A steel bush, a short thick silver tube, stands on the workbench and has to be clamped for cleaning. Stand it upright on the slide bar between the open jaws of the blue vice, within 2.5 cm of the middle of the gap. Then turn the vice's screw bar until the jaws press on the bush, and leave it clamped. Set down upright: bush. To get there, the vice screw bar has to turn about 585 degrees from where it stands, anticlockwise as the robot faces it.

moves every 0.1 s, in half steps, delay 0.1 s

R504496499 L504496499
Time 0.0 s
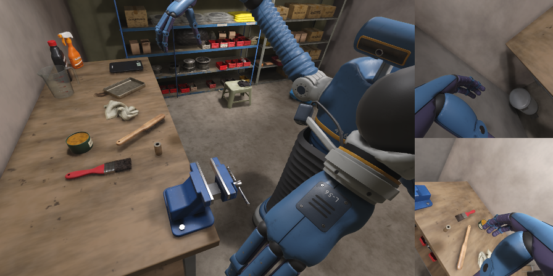C541 R482557440500600500418500443116t515473639i523611642m506611642r489611637e562532558 L527578279500600500582500557116t515527639i523389642m506389642r490388637e643598267

Ri499500500m500498500
Ri497500500m499475498r500488501
Ri495500500m499442479r499450491
Ri494500500m500432453r500428464
Ri495500500m501453449r502438437
Rm502481462r502471445
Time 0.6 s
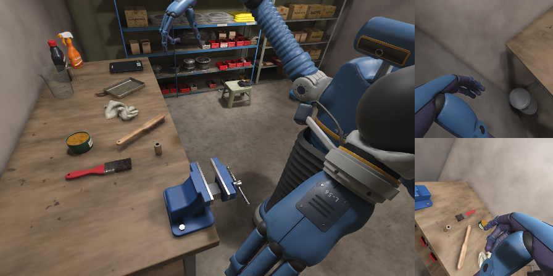C541 R482557440500600500418500443089t515473639i517611642m505543608r489547615e562532558 L527578279500600500582500557116t515527639i523389642m506389642r490388637e643598267

hold
Rm500499492r501500491
Rt500501500m500500497
R501502494500498502500t500504502i500496500
R494512485499496502500t500507503i500493500
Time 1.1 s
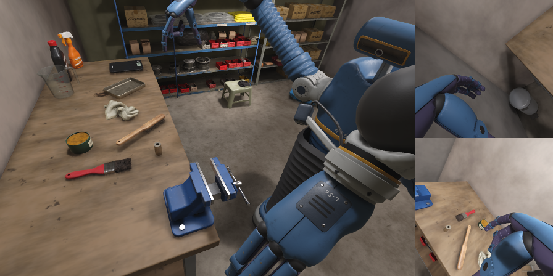C541 R482557440500600500418500443085t515473639i515611642m507534581r491531571e562532558 L527578279500600500582500557116t515527639i523389642m506389642r490388637e643598267

R487528470497490503500t500510502i500490500 L502498500
R478546458497484503500t500510501i500490500 L502498500
R472560449495482503500t500508502i500489500
R468566444493480506500t500510500i500489500
R468570442493480506500t500508502i500498500
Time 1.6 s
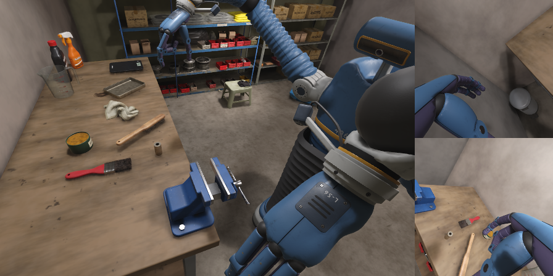C541 R475569430498600497425496434063t515487642i515595642m507534581r491531571e555535555 L527578279500600500582500557116t515527639i523389642m506389642r490388637e643598267

R468572444493480506500t500509503i500492500m500500498r500500498
R471572445493478506500t500496500i500498500m500500499r500500499
R471574447493478506500t500499498i500496500m500500501r500500501
R471576447493480504500t500500496m500500501r500500501
R472580451493480504500t500504498
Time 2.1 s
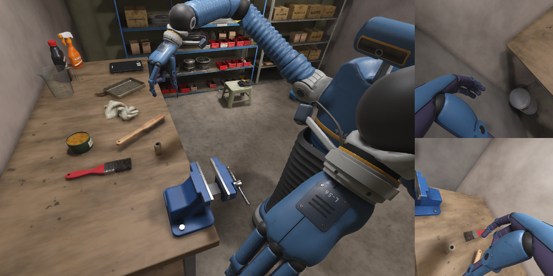C541 R466590414494599491440489420056t515490643i515588642m507534580r491531570e543542547 L527578279500600500582500557116t515527639i523389642m506389642r490388637e643598267

R475582454493478506500t500504500
R478584460493478506500t500506502i500492500m500500499r500500499
R482582465493480506500t500513503i500484498m500500496r500500496
R486582475493482506500t500500499i500501500m500500501r500500501
R494568483493484504500t500496498m500500501r500500501
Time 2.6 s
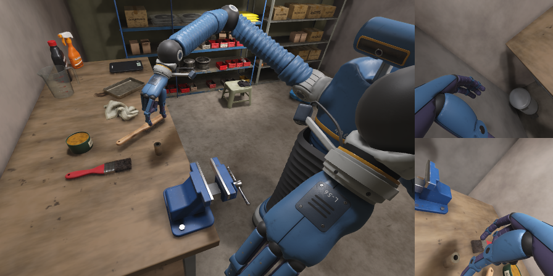C541 R459613403492598484457482411039t515502644i515577641m507534578r491531568e531554541 L527578279500600500582500557116t515527639i523389642m506389642r490388637e643598267

R499548494495488503500
R501522498t500497499
R504506499
hold
hold
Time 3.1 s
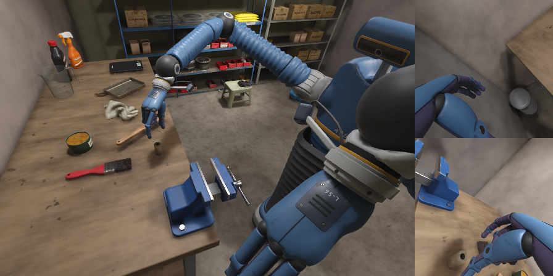C541 R458623401492598481464479409049t515497642i515587642m507534580r491531570e527562541 L527578279500600500582500557116t515527639i523389642m506389642r490388637e643598267

hold
hold
hold
R506492501
R506490501
hold
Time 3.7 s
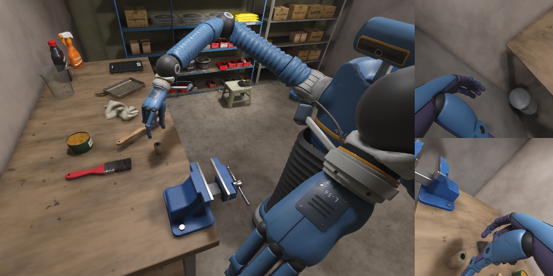C541 R458622401492598481464479409049t516497642i515587642m507534580r491531570e527562541 L527578279500600500582500557116t515527639i523389642m506389642r490388637e643598267

hold
hold
R501506498t500503501i500497500
R501518494t500506501i500494500
R500536490t499510502i500491500
R497546488t499511501i500490500
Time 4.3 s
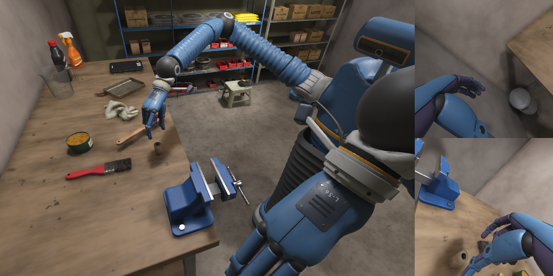C541 R458624401492598481464479409045t516499643i515584642m507534580r491531570e526562540 L527578279500600500582500557116t515527639i523389642m506389642r490388637e643598267

R498552490t499511501i500489500
R501552494t500511501i500489500
R503540497t500512501i500489500
R504526499t499512500i500489500
R504510499t499511500i500493500
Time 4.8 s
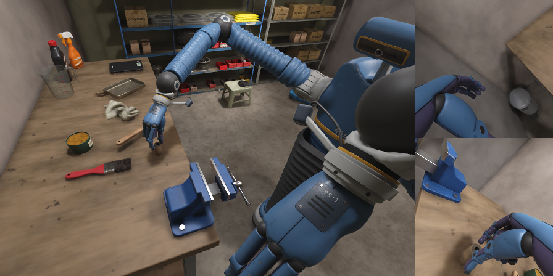C541 R457638399492598481464479409023t516513645i515567642m506536580r491531570e524565538 L527578279500600500582500557116t515527639i523389642m506389642r490388637e643598267

Rt499498500i500498500
Rt499505501i501492497m500498499r500500499
Rt499513501i502484494m500499497r500500496 L502498500
Rt499522500i502480492m500500496
Rm500500496r500500496
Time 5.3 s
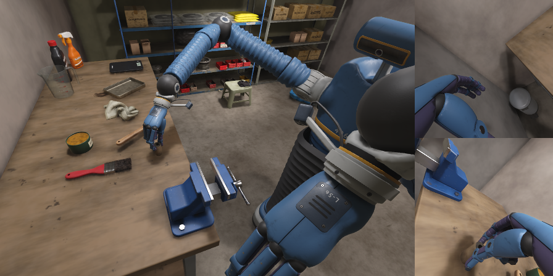C541 R457640399492598481464479409016t516518645i515562642m506536579r491531569e523565537 L527578279500600500582500557116t515527639i523389642m506389642r490388637e643598267

Ri502480492m500500496r500501496
Rt500517499m501500496
Ri502480492m501500496r500501497
Rm500500496r500501497
R504496499
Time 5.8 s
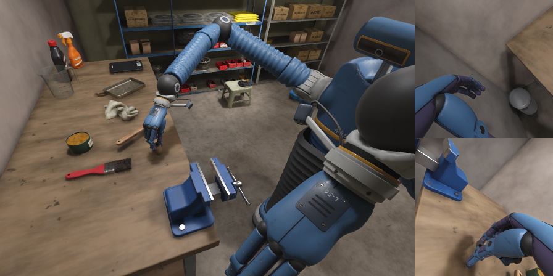C541 R457640399492598480464479409013t516522645i515563642m507537575r491533562e523565537 L527578279500600500582500557116t515527639i523389642m506389642r490388637e643598267

R504484499t499515500m500500496r500501497
R504464499500498500500
R504432499500494500500m501500496r500502498
R504406501500488500500
R504392499500482500500
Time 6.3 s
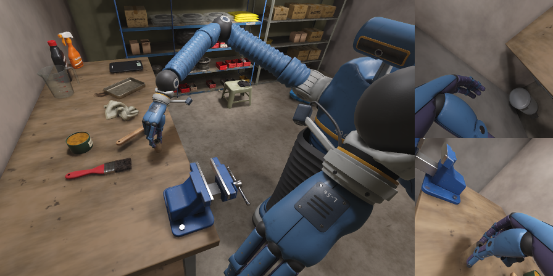C541 R457633399492598481466479408013t516522645i514563642m506537572r491534559e524565538 L527578279500600500582500557116t515527639i523389642m506389642r490388637e643598267

R505392497500480500500m500500496
R517396484500478500500
R531406466500478500500
R551426447500478500500
R565448434500478500500
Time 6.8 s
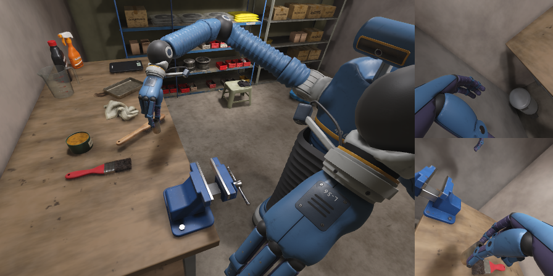C541 R460607395496598479483479404013t516522646i514563642m506538569r491535558e524563536 L527578280500600500582500557116t515527639i523389642m506389642r490388637e643598267

R571468428500478500500
R573480424500480500500
R574488423500480500500
R576492423500478500500
R574494423500478498500
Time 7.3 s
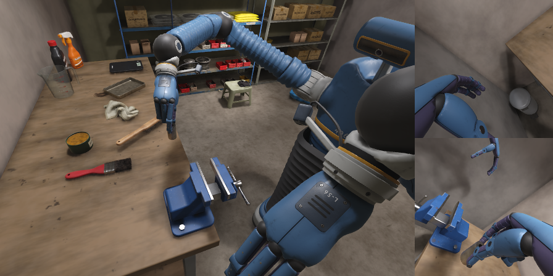C541 R478599376500598479503479402013t516522646i514563642m506538569r491535558e521558523 L527578279500600500582500557116t515527639i523389642m506389642r490388637e643598267

R574496423500478498500
R574498423500478500500
R575502425500478500500
R570510428500480500500
R563516436498482500500
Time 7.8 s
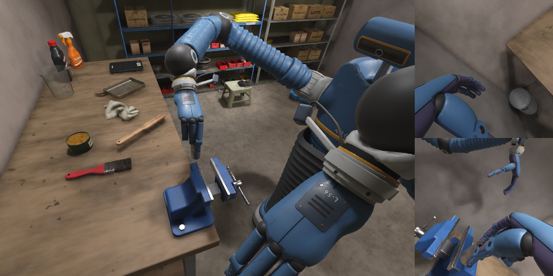C541 R498600355504598481523480405013t516522646i514563642m506538569r491535558e517556506 L527578279500600500582500557116t515527639i523389642m506389642r490388637e643598267

R546518452498486500500
R531514472500490498500t498515499m500500497
R516508488
hold
R502494501498500500500
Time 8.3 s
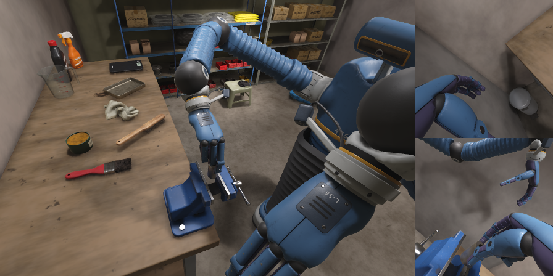C541 R508605344507598481533480408014t516522645i514563642m506538568r491535558e515558495 L527578279500600500582500557116t515527639i523389642m506389642r490388637e643598267

hold
R501498504
R500504508496500499500
R499512515489500498500
R497528515489500496500
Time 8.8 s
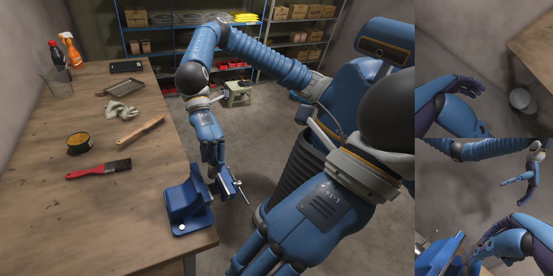C541 R508606345507597478533477409014t516522645i514563642m506538568r491535558e514561498 L527578279500600500582500557116t515527639i523389642m506389642r490388637e643598267

R499542513493500497500
R499550506
R502552501
R504546499 L504496499
R502536500
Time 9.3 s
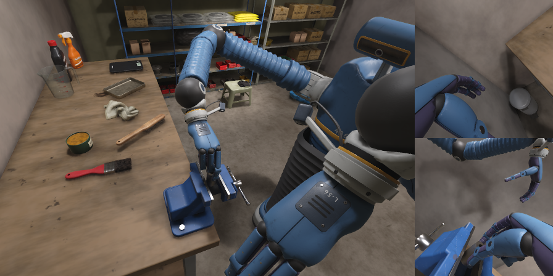C541 R508619346509596474533473410014t516522645i514563642m506538568r491535558e511569501 L527578279500600500582500557116t515527639i523389642m506389642r490388637e643598267

R502524501
R502514501
R502506501
hold
hold
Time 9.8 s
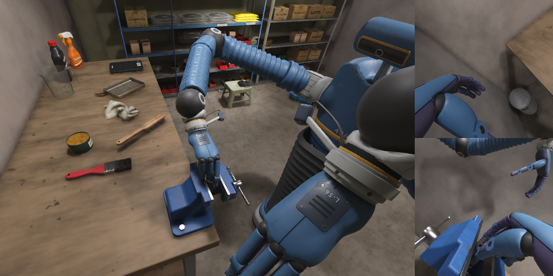C541 R508624346509596474533473410014t516522645i514563642m506538568r491535558e510570501 L527578279500600500582500557116t515527639i523389642m506389642r490388637e643598267

hold
Rt499507500i501490497m500499499
R504496499t500499500i500500501m500500499
Ri500501500m500500499
R502492500t500499500m500500499
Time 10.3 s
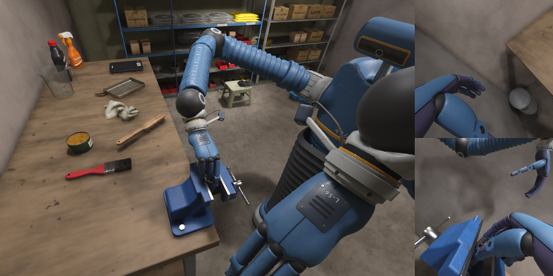C541 R508624346509596474533473410016t516520645i514565644m506538568r491535558e510570501 L527578279500600500582500557116t515527639i523389642m506389642r490388637e643598267

R502478501i500500499
R502462501499500502500t499499500i500500499
R504448501496494511500t499495500i500504499m500500501r500500501
R509442502495490522500t499491499i500508499m501500502r500498506e509474496
R521444501494486528500t499488499i501510500m501497506r500496508e514464497
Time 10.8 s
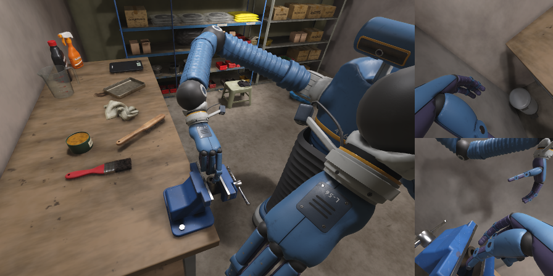C541 R508616346504596473537473411021t516517645i514568642m506538568r491535559e511568501 L527578279500600500582500557116t515527639i523389642m506389642r490388637e643598267

R533450501493484532500t500487498i501510500m501499505r500497508e514466499
R548466501494484534500t500488498i501510500m500496507r500499506e513470501
R558482503493484532500t499488498i500511500m500498505r500500504
R564492502493484532500t499489498i500511500m500498505
R564500503493484532500t500489500i500511500m500500503
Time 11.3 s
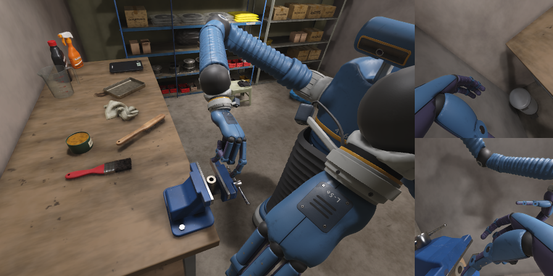C541 R517607346480592466556482419046t515498643i515584642m507534577r491532570e516558504 L527578279500600500582500557116t515527639i523389642m506389642r490388637e643598267

R564500503493484532500t500490500i500511500m500501503
R564502503493484532500t500491499i500507500
R566504501493484532500t500499500
R564506502494486534500t500499499
R562510502494486534500e525458482
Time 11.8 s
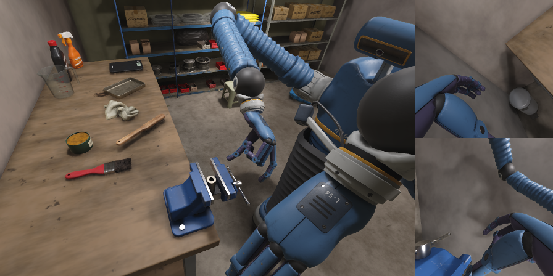C541 R533608346459580456570496429064t515487642i515597642m507535580r491532570e522546504 L527578279500600500582500557116t515527639i523389642m506389642r490388637e643598267

R560516500493484532500t500497498r500500501e511478479
R553528498493484532500t500498498e498496476
R547536497493484532500e487514470
R538548497493484532500e470542468
R527550494493484532500e462556468
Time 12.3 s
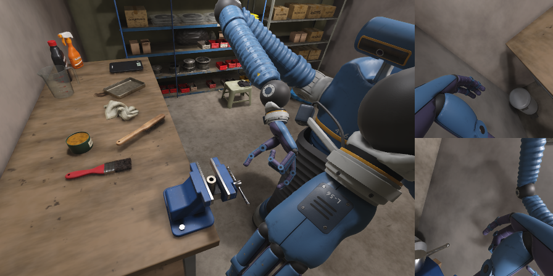C541 R546615345444562444578516439064t515486641i515597642m507535580r491532571e526540500 L528578279500600500582500557116t515527639i523389642m506389642r490388637e643598267

R519554494493484532500e460560468
R513556493491484533500e460564470
R507554494493484532500e463566472
R503550495495486530500e467564475
R503538495495488524500e475550481
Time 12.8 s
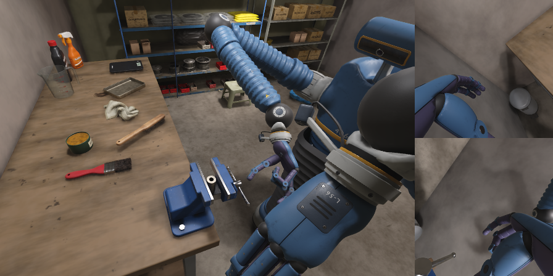C541 R549629342438540433578536449064t515486641i515597642m507535580r491532571e516555493 L527578279500600500582500557116t515527639i523389642m506389642r490388637e643598267

R503524497495492515500e483536488
R502508500
hold
hold
hold
hold
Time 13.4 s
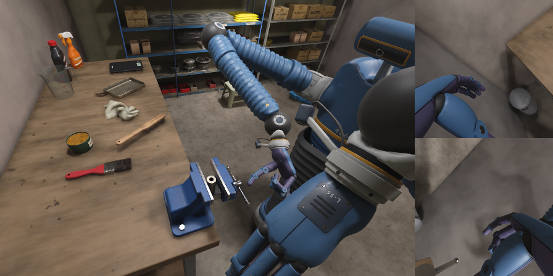C541 R550634341438533429577542452064t515486641i515597642m507535580r491532571e512562490 L527578279500600500582500557116t515527639i523389642m506389642r490388637e643598267

hold
R500498502
R499498502
hold
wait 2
R493502489
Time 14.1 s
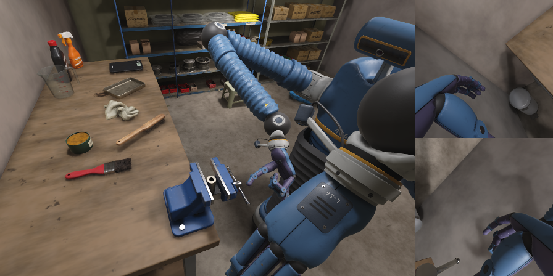C541 R549634341438533429577542452064t515486641i515597642m507535580r491532571e512562490 L527578279500600500582500557116t515527639i523389642m506389642r490388637e643598267

R486510476
R482530467
R482548465
R485568481e474576469
R493578504e473588488
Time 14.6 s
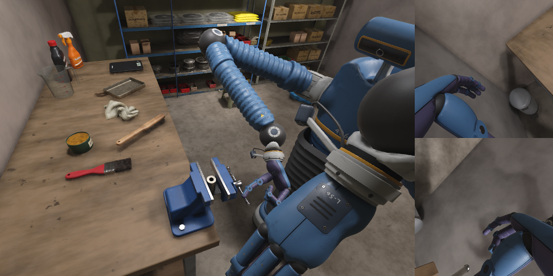C541 R545643334438533429577542452065t514486641i515597642m507535580r491532571e510567484 L527578279500600500582500557116t515527639i523389642m506389642r490388637e643598267

R489576533e475582524
R478566556t508502501e482566556
R470538575498500499500t509501501e497522575
R469506585498500499500t511499501 L501492504
R468472581t511495499
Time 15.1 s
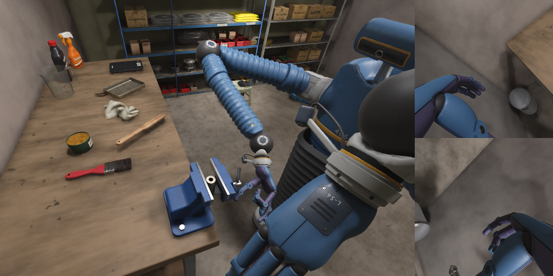C541 R540657345438532429577544453058t511493642i515597642m507535580r491532571e506580491 L528578279500600500582500557116t515527639i523389642m506389642r490388637e643598267

R471448570t509490498
R477424544t506486497
R488410519t501485495
R503410487t498487494e528428496
R516416461t497490495e520438462
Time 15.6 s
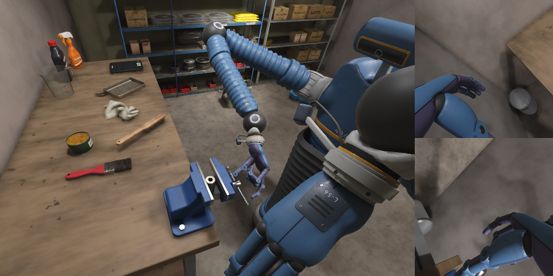C541 R535642357438532428577542452061t526490643i515597642m507535580r491532571e514566510 L527578279500600500582500557116t515527639i523389642m506389642r490388637e643598267

R524440437t494489495e508452430
R531464421t491498498e501470405
R532500417t491498496e488500396
R531530423t486505497e478532398 L502498500
R526558443t486508500
